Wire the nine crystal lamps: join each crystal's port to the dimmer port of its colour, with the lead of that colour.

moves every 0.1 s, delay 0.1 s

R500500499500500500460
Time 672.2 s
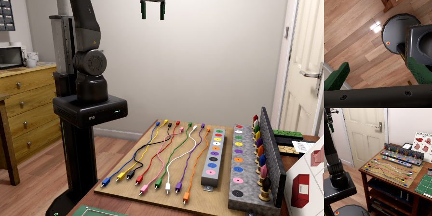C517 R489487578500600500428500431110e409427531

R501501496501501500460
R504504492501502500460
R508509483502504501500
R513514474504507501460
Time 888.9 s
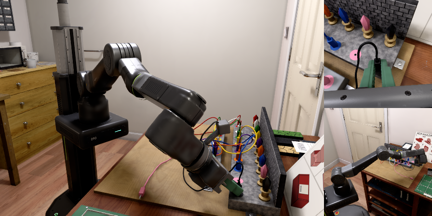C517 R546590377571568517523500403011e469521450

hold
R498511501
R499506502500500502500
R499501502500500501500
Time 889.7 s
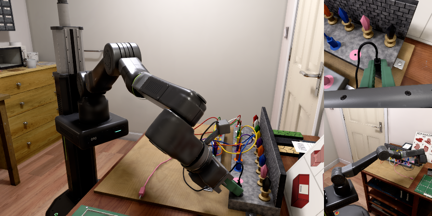C517 R546590377571568517523500403011e468521450

R499500501500500500506
hold
hold
hold
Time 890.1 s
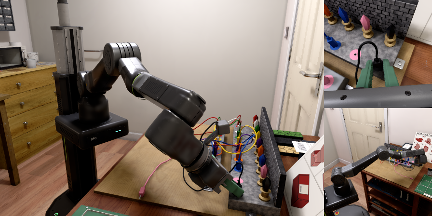C517 R545590377571568517523500403017e468521450

hold
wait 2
R498493501
R496487501500499501500
R494480500497498503500
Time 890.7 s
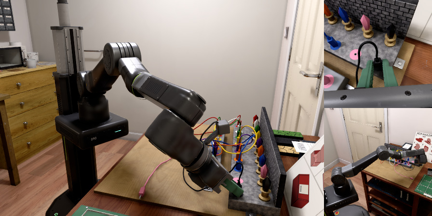C517 R545589377571568517523500403017e468520450

R493476499493496506500
R493474500490493508500
R493475501489492510500
R491476502488491511500
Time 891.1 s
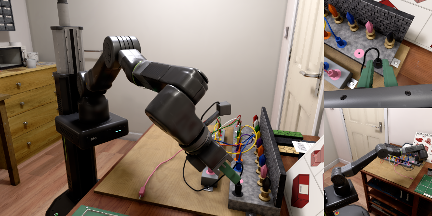C517 R542580377564575515530494405017e468515453

R488478503488491512500
R484481504488492512500
R482485506488492511500
R479489508488491511500
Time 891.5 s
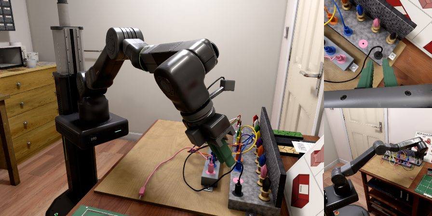C517 R537570378548587508544484412017e470508458

R477494510488491511500
R477499511487491511500
R477503511487492512500
R478506511488492512500
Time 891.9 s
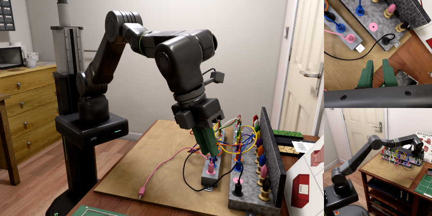C517 R528568381533594496558476422017e468495466

R479507512488492511500
R478507512488492511500
R478507511488491512500
R479508511488491512500
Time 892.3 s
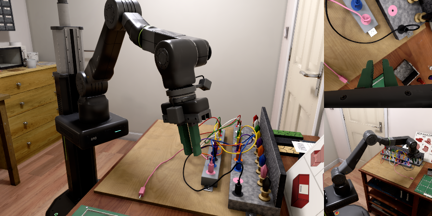C517 R518571386518597482571474435017e466486475

R479508511488492511500
R478507511487492511500
R478508510487492511500
R478509510488492511500
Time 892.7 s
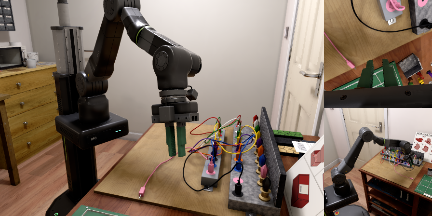C517 R509575390505594466583477450017e465479482

R478510509488492512500
R479512508488491512500
R480513506488491511500
R480514504488492511500
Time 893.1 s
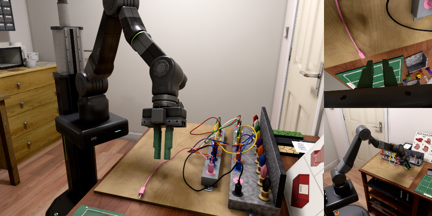C517 R500579394495586449592485465017e463475487

R481516503488492511500
R484517501488492510500
R487516500489492509500
R491512499493494506500
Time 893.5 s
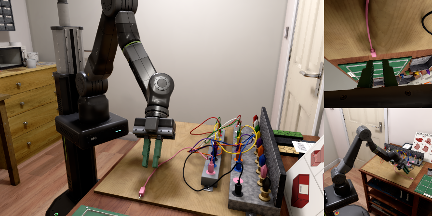C517 R492587395489574434597495478017e463476484

R495508499496497503500
R497503499
hold
hold
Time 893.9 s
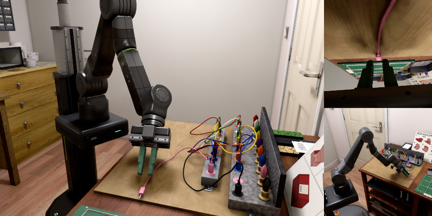C517 R489591395488569428599500484017e462479480

hold
R500501498
R499503495
R498506491
R497509487
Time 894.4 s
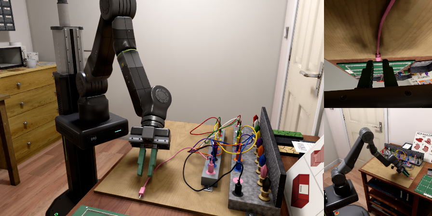C517 R489592394488569428599500484017e462480479

R497510485
R498510486
R499507490
R498504494
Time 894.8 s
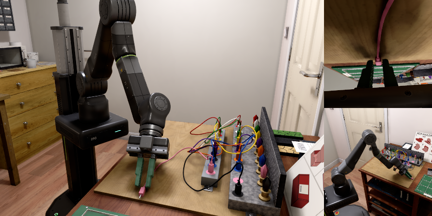C517 R488596387488569428599500484017e462484474

hold
hold
hold
R500499500500500501483
hold
